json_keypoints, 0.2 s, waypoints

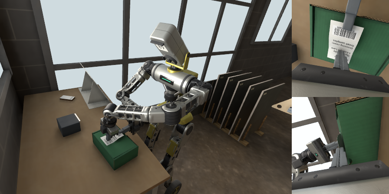R 442 -13 93, 100 0 -7, -7 0 -100, 0. L 524 -12 92, 0 -17 -99, 0 99 -17, 0. Base. Camera 837 587 736, -61 -63 -48, -75 65 8
{"right": {"points": [322.1, -13.4, 101.3, 442.5, -13.0, 103.3, 441.2, -13.1, 83.1]}, "left": {"points": [524.1, 8.6, 210.3, 524.4, -2.0, 90.3, 524.5, -21.7, 93.7]}, "base": [0.0, 0.0, 0.000]}

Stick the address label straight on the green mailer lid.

{"right": {"points": [322.0, -13.4, 102.3, 442.4, -13.1, 104.1, 441.1, -13.1, 84.2]}, "left": {"points": [524.4, 8.7, 205.7, 524.4, -1.8, 85.7, 524.4, -21.6, 89.2]}, "base": [-0.2, 0.0, 0.000]}
